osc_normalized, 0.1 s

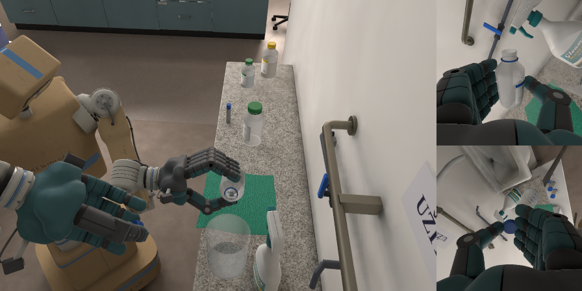R 700 36 1227, 39 60 -70, -86 -5 -51, 22, tips 0 -25 179, 43 23 183, 14 23 183, -14 23 183, -43 23 183. L 651 317 1085, 66 75 -6, 30 -34 -89, 54, tips 0 44 180, 43 -36 183, 14 -36 183, -14 -36 183, -43 -36 183. Camera 1040 -38 1735, -55 45 -70, 64 77 0

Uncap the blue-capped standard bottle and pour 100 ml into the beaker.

[0.000, 0.000, 0.000, 0.000, 0.000, 0.000, 0.91, 0.000, 0.000, 0.000, 0.000, 0.000, 0.000, 0.000, 0.000, 0.000, 0.000, 0.000, 0.000, 0.000, 0.000, 0.000, 0.000, 0.000, 0.000, 0.000, 0.000, 0.000, 0.49, 0.000, 0.000, 0.000, 0.000, 0.000, 0.000, 0.000, 0.000, 0.000, 0.000, 0.000, 0.000, 0.000, 0.000, 0.000]
